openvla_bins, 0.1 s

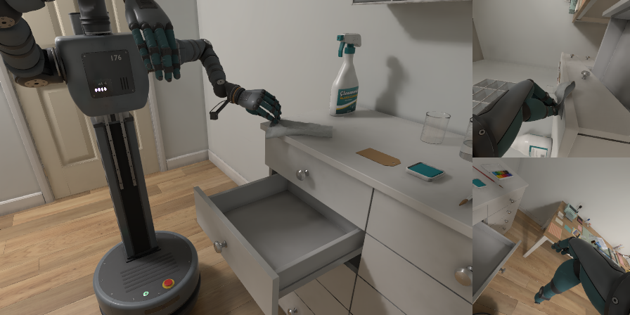R -146 -179 604, 3 90 44, 49 37 -79, 96, tips 15 -12 123, 21 106 124, 4 106 125, -13 107 122, -28 104 102. L 125 -125 980, 83 53 17, -21 0 98, 0, tips 16 -42 126, 21 -54 127, 4 -49 127, -12 -47 122, -28 -49 110. Camera 1196, -3 -90 -44

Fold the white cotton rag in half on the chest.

128 128 128 128 128 128 255 128 128 128 128 128 128 128 128 128 128 128 128 128 128 128 127 123 124 128 131 122 1 128 128 128 128 128 128 128 128 128 128 128 128 128 128 128
